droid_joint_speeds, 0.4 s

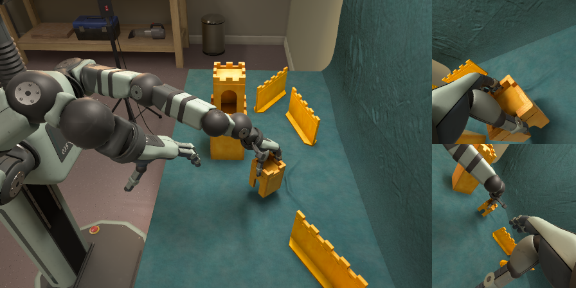R joints 160 49 55 97 65 -41 -73, 459 -240 380, -1 1 -100, 77 64 0, 81, tips 13 -26 94, 18 104 95, 3 105 96, -10 106 92. L joints 104 -21 25 27 55 -30 16, 697 45 125, 9 -15 -98, -77 -64 3, 71, tips 13 2 105, 18 -82 106, 3 -80 105, -11 -80 102. Torso joints 642. Camera 601 -641 822, -7 74 -66, 100 8 -1

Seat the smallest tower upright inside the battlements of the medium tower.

[0.00, 0.00, 0.00, 0.00, 0.00, 0.00, 0.00, 0.00, 0.000, 0.000, 0.000, 0.000, 0.000, 0.000, 0.000, 0.000, 0.000, 0.000, 0.000, 0.000, 0.10, -0.04, -0.11, -0.06, 0.01, -0.21, -0.02, 0.31, -0.003, 0.002, -0.001, 0.000, 0.000, 0.000, 0.000, 0.000, 0.000, 0.001, -0.005, -0.001, 0.000]
